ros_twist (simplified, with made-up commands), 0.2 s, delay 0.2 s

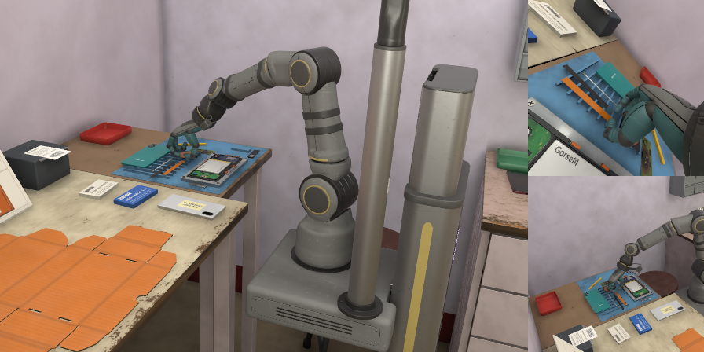R 489 -127 19, 2 4 -100, 100 0 2, 5, tips 14 26 91, 15 52 91, 5 37 62. Base. Camera -214 1134 581, 32 -86 -39, -93 -36 3

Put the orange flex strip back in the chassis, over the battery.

twist: {linear: {x: 0.000, y: 0.000, z: 0.000}, angular: {x: 0.00, y: 0.00, z: 0.00}}
gripper: {position: 0.006}
thumb: {thumb_x: 0.000, thumb_y: 0.000, thumb_z: 0.000}
index: {index_x: 0.000, index_y: 0.000, index_z: 0.000}
middle: {middle_x: 0.000, middle_y: 0.000, middle_z: 0.000}
cmd_vel: {linear: {x: 0.000, y: 0.000}, angular: {z: 0.00}}
